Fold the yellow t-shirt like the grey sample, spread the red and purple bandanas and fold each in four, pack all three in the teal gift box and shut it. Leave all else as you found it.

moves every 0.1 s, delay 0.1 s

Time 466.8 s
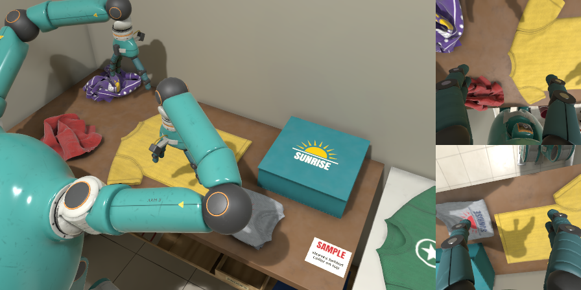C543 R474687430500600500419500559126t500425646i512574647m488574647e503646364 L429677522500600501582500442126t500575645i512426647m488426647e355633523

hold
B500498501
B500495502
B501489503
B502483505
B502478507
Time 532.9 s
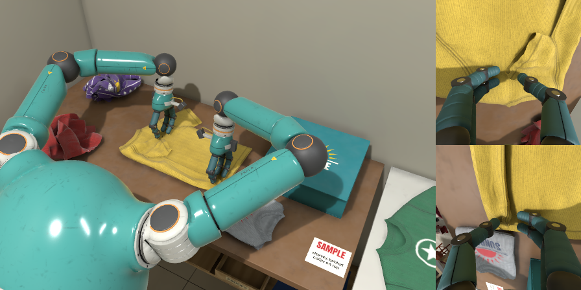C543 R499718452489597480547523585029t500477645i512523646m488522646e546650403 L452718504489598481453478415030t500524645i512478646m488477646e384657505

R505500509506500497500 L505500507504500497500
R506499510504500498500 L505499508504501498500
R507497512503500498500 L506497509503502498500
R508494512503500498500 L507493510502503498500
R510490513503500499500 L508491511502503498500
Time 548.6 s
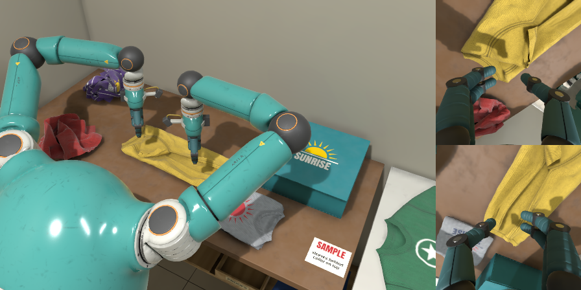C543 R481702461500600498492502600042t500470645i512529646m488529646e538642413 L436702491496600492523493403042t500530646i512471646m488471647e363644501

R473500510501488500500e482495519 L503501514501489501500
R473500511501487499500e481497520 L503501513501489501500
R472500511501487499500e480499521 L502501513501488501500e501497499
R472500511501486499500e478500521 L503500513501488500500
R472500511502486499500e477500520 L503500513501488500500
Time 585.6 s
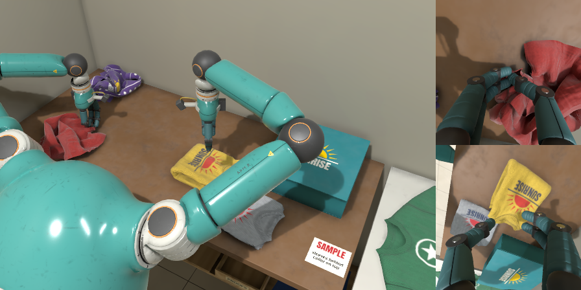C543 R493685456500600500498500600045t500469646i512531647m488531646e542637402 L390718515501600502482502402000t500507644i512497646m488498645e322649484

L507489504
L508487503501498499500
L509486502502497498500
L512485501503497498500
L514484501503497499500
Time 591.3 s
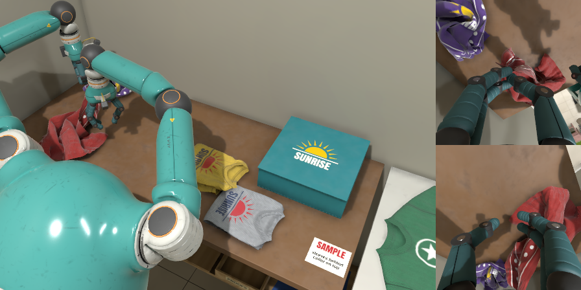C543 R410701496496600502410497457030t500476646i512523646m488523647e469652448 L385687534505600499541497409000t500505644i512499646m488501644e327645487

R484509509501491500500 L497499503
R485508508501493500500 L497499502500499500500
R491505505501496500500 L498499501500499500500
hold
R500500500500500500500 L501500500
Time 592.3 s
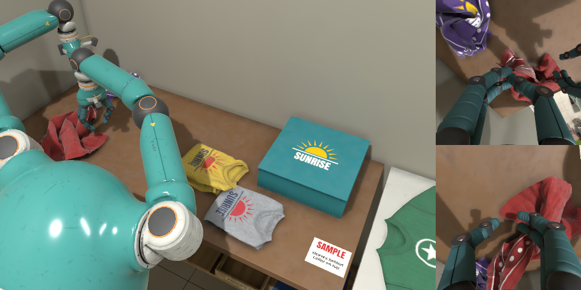C543 R402706500497600502417499445030t500476646i512523646m488523647e456656447 L384686535505600498544496410000t500505644i512498646m488501644e327645487

R497508501499497499500
R497509501499497499500
R497510501499497500500
R497511501499496500500
R498512501499496499500
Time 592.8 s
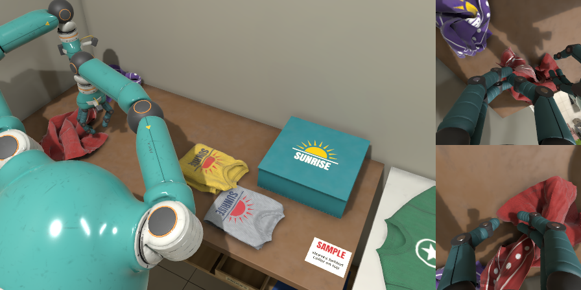C543 R401711501498600500420498440030t500476646i512523646m488523647e453659447 L384686535505600498544496410000t500505644i512498646m488501644e327645487

R499512501499497499500
R499512501499498500500
R499512501500499500500
R500511500
R500510499
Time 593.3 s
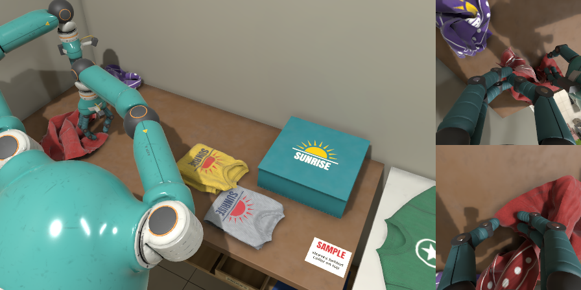C543 R400717501499600499423498437030t500476646i512523646m488523647e450663446 L384686535505600498544496410000t500505644i512498646m488501644e327645487

R500508500
R500506500
R500504500
hold
hold
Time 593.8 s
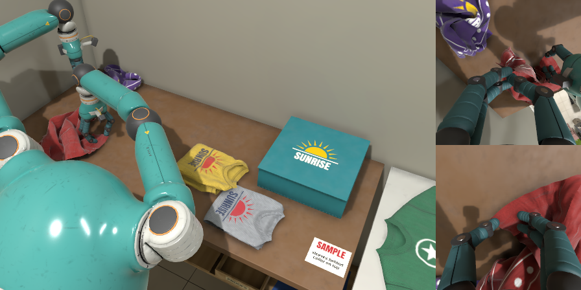C543 R400721501499600499422498437030t500476646i512523646m488523647e451665447 L384686535505600498544496410000t500505644i512498646m488501644e327645487

hold
R500500500
R500501500
R500502500
R500503500
R500503500
hold
hold
hold
Rm500500499
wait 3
Rt500498501
Rm500500501
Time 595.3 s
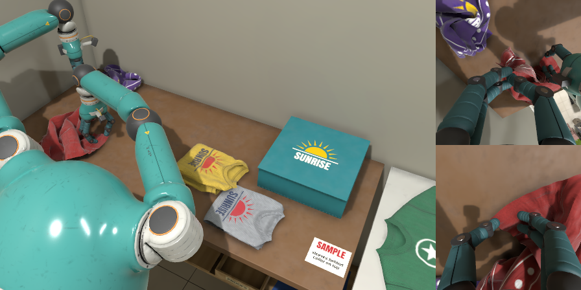C543 R400721501499600499422499437029t500477645i512523646m488523647e451666447 L384686535505600498544496410000t500505644i512498646m488501644e327645487

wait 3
Rt500504501i500496501m500495500
R500503500t500504500i500496500
Rt500505500i500495500m500494500
R499504499t500505500i500495500m500494500
Rt500505500i500495500m500494500
R499503499t500505500i500495500m500494500
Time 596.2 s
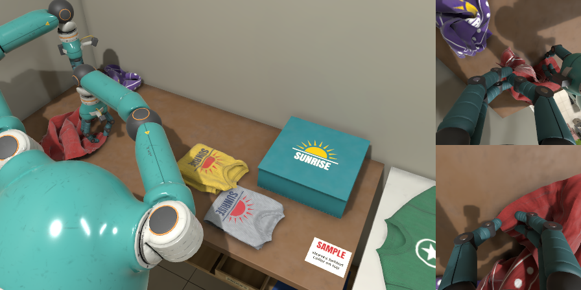C543 R400721501499600499422499437019t500481645i512518647m488517647e451665447 L384686535505600498544496410000t500505644i512498646m488501644e327645487

Rt500505500i500495500m500494500
Rt500504500i500495500m500495500
Rt500504500i500495500m500495500
R500503500t500504500i500495500m500495500
Rt500504501i500495500m500495500
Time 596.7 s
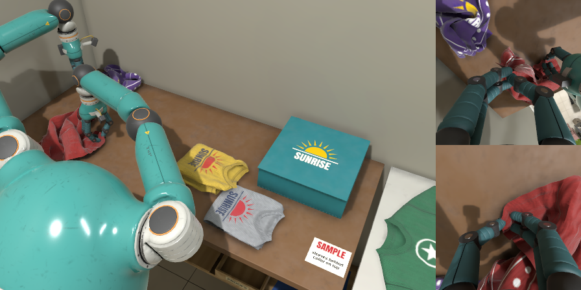C543 R400721501499600499422498437005t500488645i512511647m488509647e451666447 L384686535505600498544496410000t500505644i512498646m488501644e327645487

Rt500504501i500495500m500495500
Rt500504500i500495500m500495500
Rt500501500i500494500m500494500
Rt500502499i500499499m500497499
R500503500t500508497i500496498m500494497
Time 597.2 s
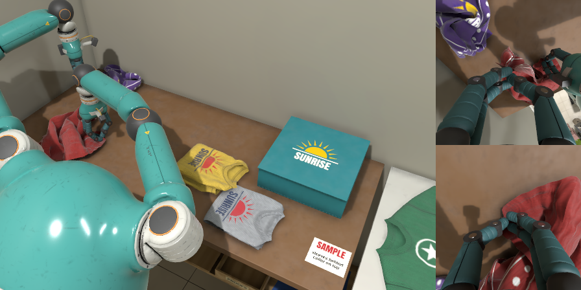C543 R400721501499600499422498437000t500491646i512504647m488505648e451665447 L384686535505600498544496410000t500505644i512498646m488501644e327645487

Rt500513494i500493496m500490495
Rt500515493i500491496m500487494
Rm500487494
hold
hold
hold
R500503500
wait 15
R500500500
R500499500
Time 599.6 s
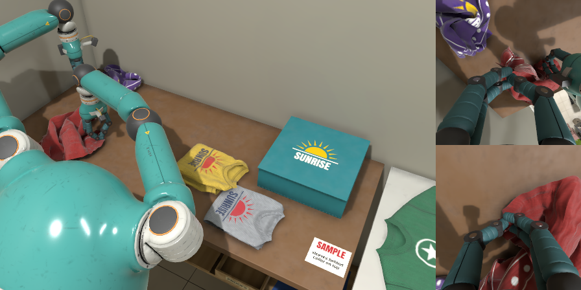C543 R400721501498600499422498437000t500493645i512499645m488505648e451665447 L384686535505600498544496410000t500505644i512498646m488501644e327645487

R501496500
R502493500
R503490500
R504489500
R506489500500501500500
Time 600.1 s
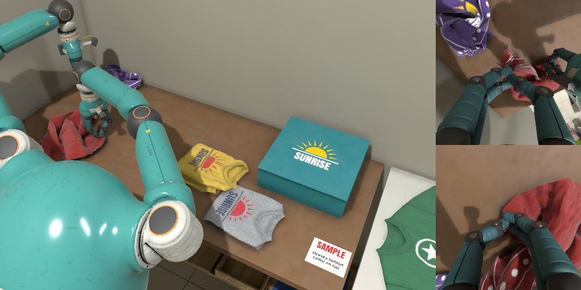C543 R401718501499600499422498437000t500494645i512499645m488505648e451664447 L384686535505600498544496410000t500505644i512498646m488501644e327645487

R507488500500502500500
R510486500500504499500
R514486500500505499500
R517486499500505500500
R519487499500504500500
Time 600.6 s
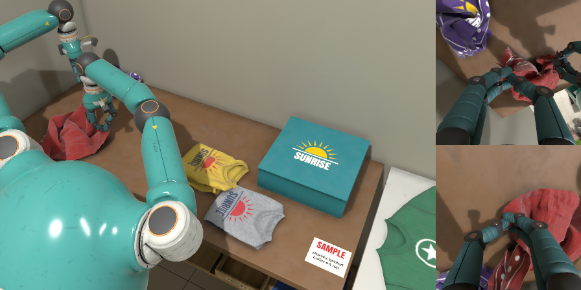C543 R407710501499600499419499442000t500494645i512499645m488505648e457660448 L384686535505600498544496410000t500505644i512498646m488501644e327645487

R519487499500504499500
R518488498500503499500
R517489498500503500500
R515492499500503500500
R508495500e507494499
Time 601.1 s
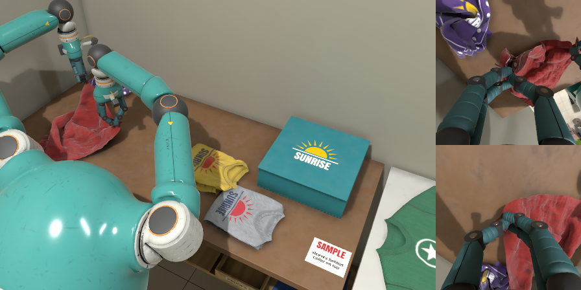C543 R417704501500600500415500448000t500494645i512499645m488505648e468657449 L384686535505600498544496410000t500505644i512498646m488501644e327645487

hold
R500500500
hold
hold
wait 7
R502495498501500499500 L500496499501500500500
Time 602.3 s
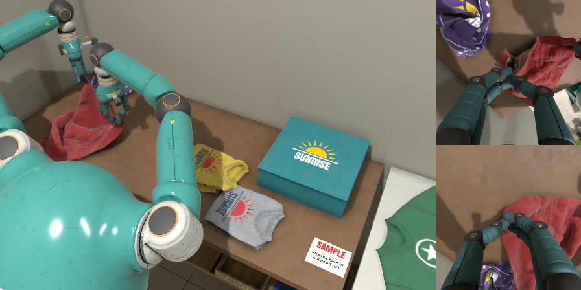C543 R418703501500600500415500448000t500494645i512499645m488505648e470655449 L384686535505600498544496410000t500505644i512498646m488501644e327645487

R504490497502501499500 L501493497502500500500
R505486496503502499500 L502490495503501499500
R506485496503502499500 L502489494503501499500
R506484495503502498500 L502488494503501499500
R507483495503502498500 L503488494503501499500
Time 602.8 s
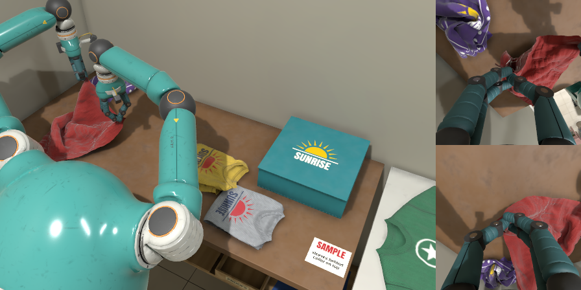C543 R420698499502600504413503450000t500494645i512499645m488505648e474652449 L384682533506600502543499410000t500505644i512499646m488501644e326645486

R508481494503502498500 L503487494504501499500
R508480494503502498500 L503485493504502499500
R508479493504502498500 L503485492504502499500
R509478493504502498500e511483493 L503484491504501499500
R509477493504503498500 L504483491505501499500
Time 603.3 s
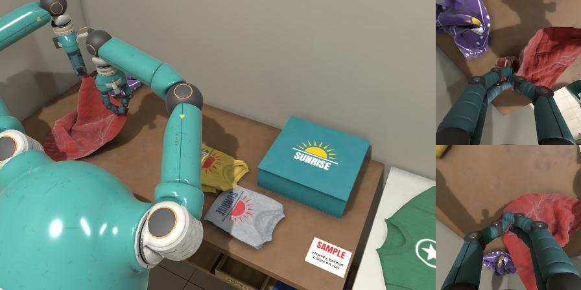C543 R424687496506599510412510454000t500494645i512499645m488505648e479645446 L386675530508599509541505409000t500505644i512499646m488501644e325644484

R509477492504503498500 L504483490505501498500
R509476492505503498500 L504482490505502498500
R509475492505503498500 L504481490505502499500
R509475492505502498500 L504481489505502499500
R510475491505502497500 L504481489505502498500e500500500
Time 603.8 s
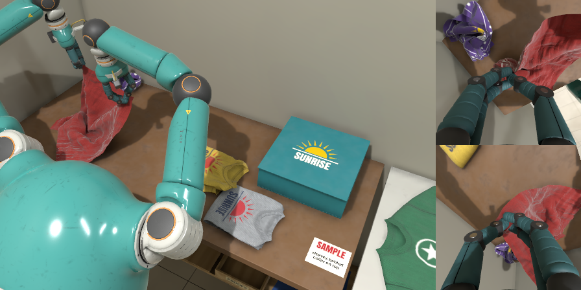C543 R429674492510598519410517460000t500494645i512499645m488505648e484636443 L388665525511598518538513409000t500505644i512499646m488501644e324643482

R510475491505503497500 L504481489505501498500
R509475491506503497500 L504482489506501498500
R509475491507502497500e507482488 L504481488507502497500
R509475491507502498500e507482487 L503481487507502497500e499499499
R508476491506502498500 L503481487506502497500
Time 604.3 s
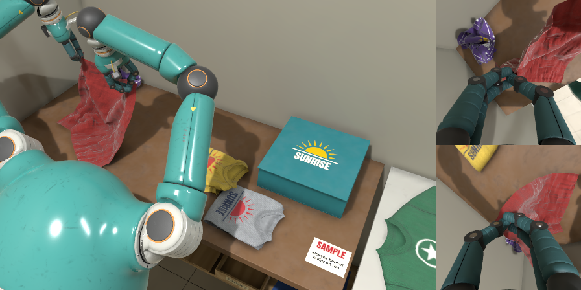C543 R435660487516594529409526466000t500494645i512499645m488505648e488628437 L391654519516594529536522409000t500505644i512499646m488501644e323642482

R508477491506502497500 L504482489506501498500
R509477491506502497500 L504482489506501498500
R508478491506502498500 L504483488506502497500
R507480492506502498500 L503484489505502497500
R506481492505502498500 L503485489505501498500
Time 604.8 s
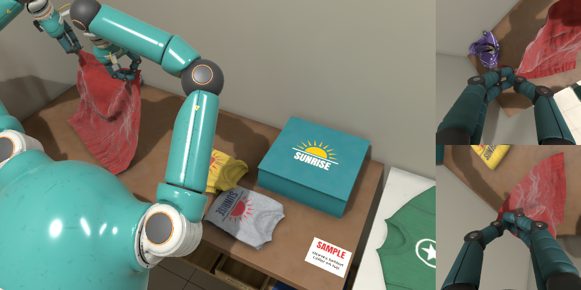C543 R440647483521589539409533473000t500494645i512499645m488505648e491620431 L393644512521589540535531412000t500505644i512499646m488501644e324640481

R507482493505502498500 L503486490505501498500
R506482493505502498500 L503486490504501498500
R505484493504502498500 L502488491504501498500
R505486494504501498500 L502489492504501499500
R505488495504501499500e503492491 L502490493503501499500
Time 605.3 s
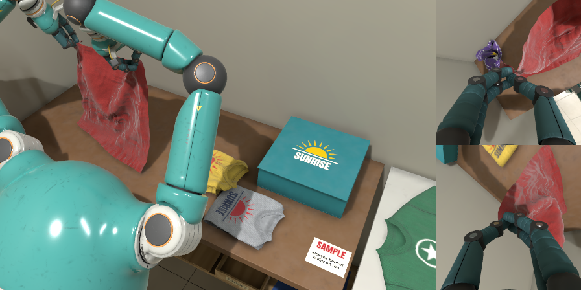C543 R443637479526585547410539480000t500494645i512499645m488505648e492615426 L395636507526585547534537414000t500505644i512499646m488501644e325638481

R504490496503501499500e502493492 L502491494503501499500
R502494497e500496495 L501495496
hold
hold
hold
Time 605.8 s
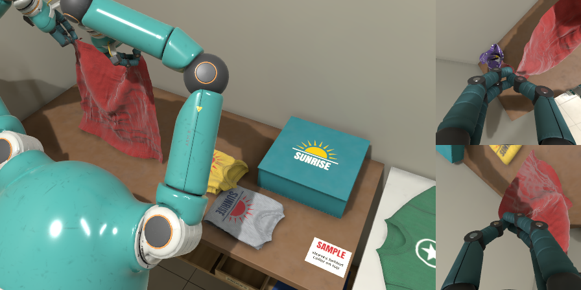C543 R445633477528582550410541483000t500494645i512499645m488505648e493612423 L395632504527582550534541415000t500505644i512499646m488501644e326637481

hold
hold
hold
hold
hold
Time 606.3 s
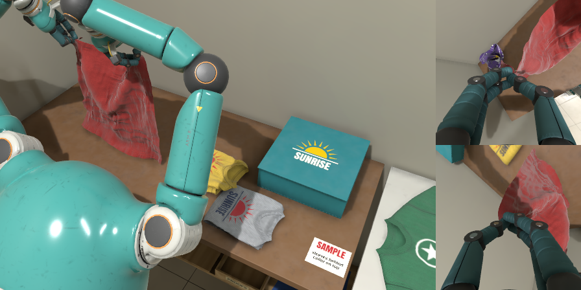C543 R445633477528582550410541483000t500494645i512499645m488505648e493612423 L395632504527582550534541415000t500505644i512499646m488501644e326637481

hold
hold
hold
hold
hold
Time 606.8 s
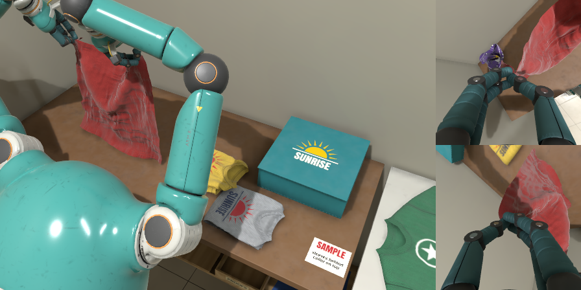C543 R445633477528582550410541483000t500494645i512499645m488505648e493612423 L395632504527582550534541415000t500505644i512499646m488501644e326637481

hold
hold
hold
hold
hold
hold
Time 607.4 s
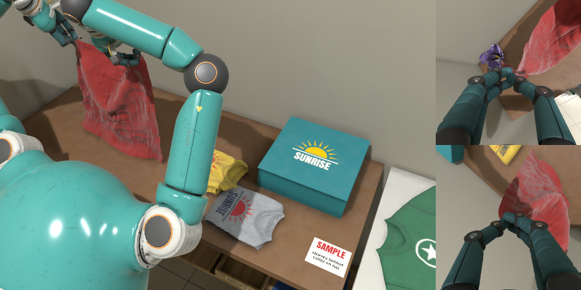C543 R445633477528582550410541483000t500494645i512499645m488505648e493612423 L395632504527582550534541415000t500505644i512499646m488501644e326637481

hold
hold
hold
hold
B500499505
B500496517
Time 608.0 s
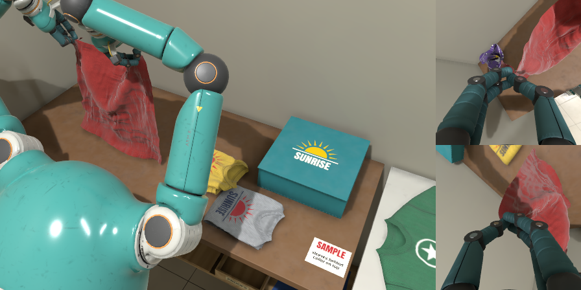C543 R445633477528582550410541483000t500494645i512499645m488505648e493612423 L395632504527582550534541415000t500505644i512499646m488501644e326637481

B501493534
B502489549
B502487559
B502486565
R500499500 B502485566
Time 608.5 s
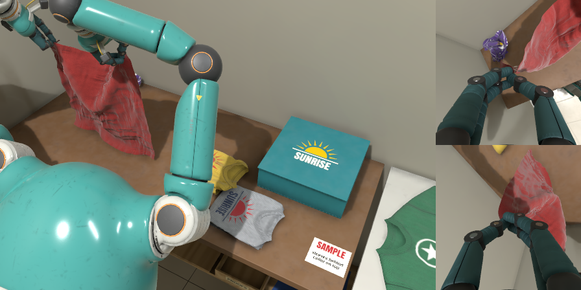C543 R433633479519582554414541468000t500494645i512499645m488505648e489612432 L379632498518582554547541422000t500505644i512499646m488501644e316637466

B502486562
B502488554
B501491542
B501495526
Lt500490495
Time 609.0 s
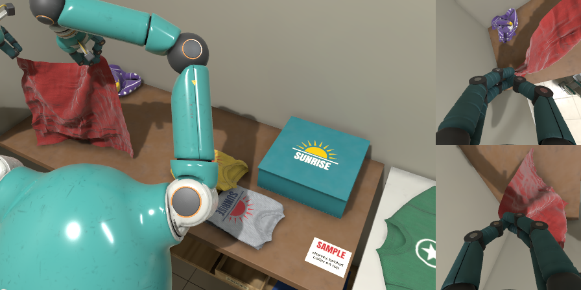C543 R418632479508582557423541451000t500494645i512499645m488505648e482612446 L362632486507582557562541433000t500504643i512502644m488501644e306637441

hold
L500500501
Li500506497
hold
hold
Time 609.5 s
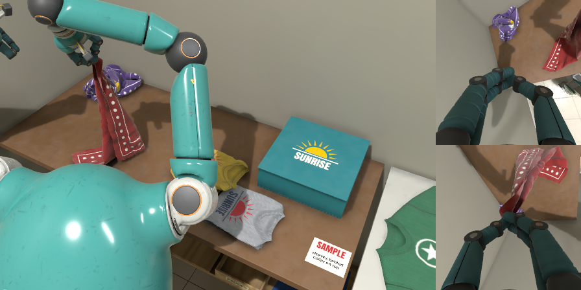C543 R417632479507582557423541451000t500494645i512499645m488505648e481612447 L361632486507582557563541433000t500504643i512502644m488500644e305636439

Lt500496498i500502499m500503499
Lt500503501i500496501m500497501
Lt500503501i500496501m500497501
Lm500498501
Lt500503500i500497501
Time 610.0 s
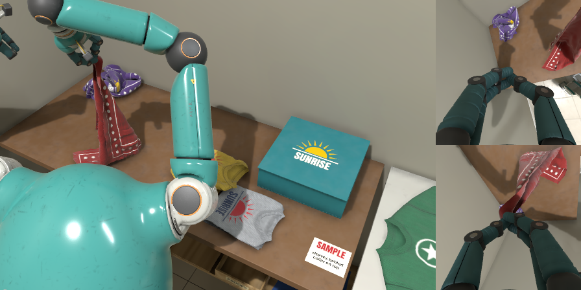C543 R417632479507582557423541451000t500494645i512499645m488505648e481612447 L361632486507582556563541433000t500505643i512500645m488498645e305636439

hold
hold
Li500497501m500498501
Lt500502501
hold
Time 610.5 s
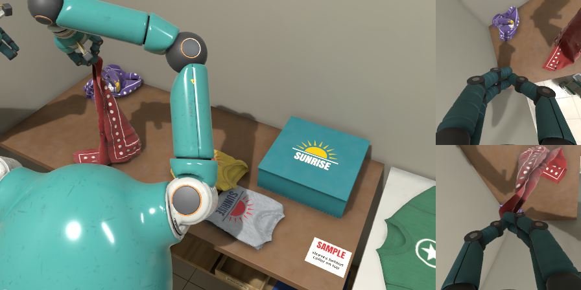C543 R417632479507582557423541451000t500494645i512499645m488505648e481612447 L361632486507582556563541433000t500507643i512498645m488498645e305636439

hold
hold
Lt500496499i500503499m500503499
Lt500490495i500508496m500508496
Lt500489495i500509496m500509496
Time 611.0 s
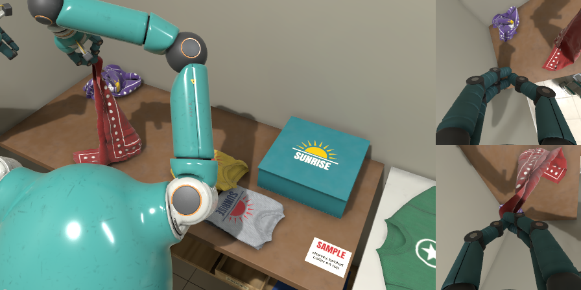C543 R417632479507582557423541451000t500494645i512499645m488505648e481612447 L361632486507582556563541433000t500507643i512498646m488498646e305636439

Lt500496499i500503499m500503499
Lt500502501i500498501m500499501
Lt500502501
hold
hold
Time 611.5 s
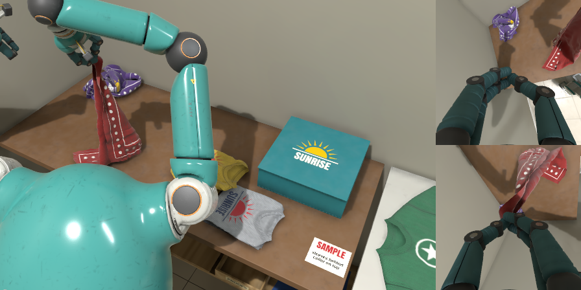C543 R417632479507582557423541451000t500494645i512499645m488505648e481612447 L361632486507582556563541433000t500507644i512497646m488498646e305636439

L501502500500501499500
R500499500 L502505500500502497500t500504501i500496501m500496501
R500498500501500501500 L502507500500502496500t500514502i500485502m500485502
R500497499 L502508500500503496500t500522502i500476501m500475501
R501496499502500501500 L503509500500504495500t500520501i500477500m500477500e493511496
R501495500502500501500 L503510499500504494500m500484499
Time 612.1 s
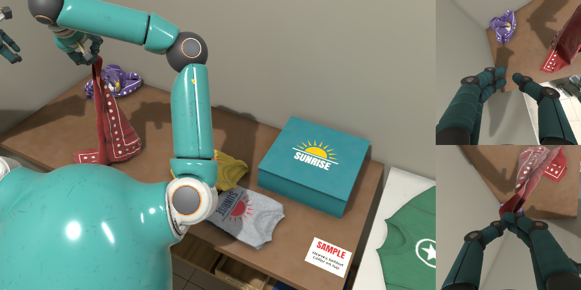C543 R417632479507582558423541451000t500494645i512499645m488505648e482612446 L362635486513582556562538431018t500519646i512484647m488485648e303639437

R501494500502499501500 L504512500500504494500
R500494499502499502500 L504512500500504493500
R501493499503500502500 L505513499500505493500m500499500
R501492499503500502500 L505514499500506492500
R501491499503500502500 L505516500500506491500
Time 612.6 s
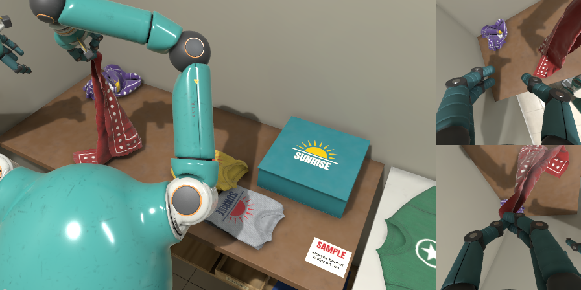C543 R417628479504579561422540453000t500494645i512499645m488505648e483611445 L365641486527579555560530426045t500532646i512469647m488469647e298645431

R501491499503500503500 L505516500500506491500
R502491499504499503500 L506517499500506491500
R502490499504499503500 L506517499500507490500
R501490499504500503500 L506517500501507490500
R501490500504500503500 L506518500501506490500
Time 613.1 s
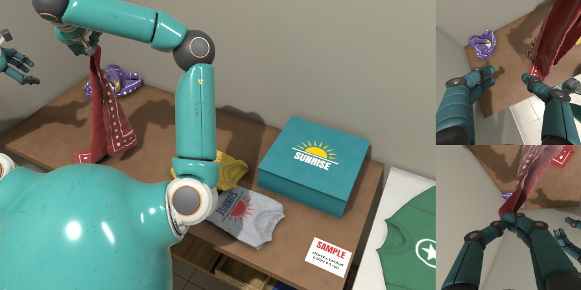C543 R418623479499575566420539455000t500494645i512499645m488505648e486610444 L368650486547573551555521419045t500532646i512469647m488469647e293652419

R501490500504499503500 L506518500500507490500
R502490499504499503500 L506518500500507490500
R501490499504500502500 L506518500500507490500
R501490499504500502500 L506517500500506491500
R501490499503499503500 L506517500500506491500
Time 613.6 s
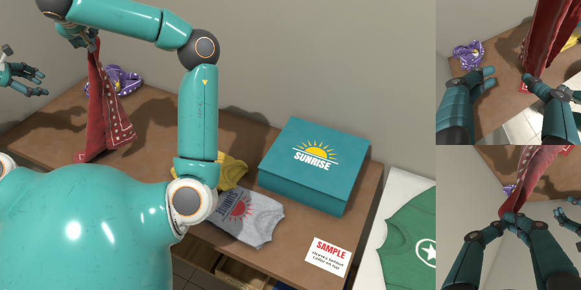C543 R419618478495570572418538457000t500494645i512499645m488505648e488609443 L372660486565562544548512413045t500532646i512469647m488469647e290657409

R502491499503499503500 L506517500500506491500
R502492499503500502500 L505516500500506491500
R501492499503500502500 L505515500500506492500
R500493500503500502500 L505514500500506493500
R501494500503500502500 L505513500500505493500
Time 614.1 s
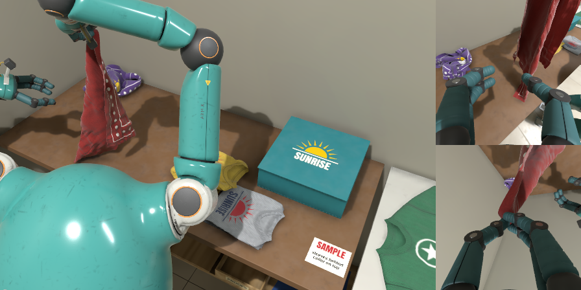C543 R419612478491565576417537459000t500494645i512499645m488505648e490608441 L376669486579550536538505408045t500532646i512469647m488469647e290660404

R501494500502499502500 L504512501501504493500
R501494499502499502500 L504511500501504494500
R500496500 L503509500500504495500
R500497500501500501500 L503508500500503496500
R500498500 L503507500500502496500
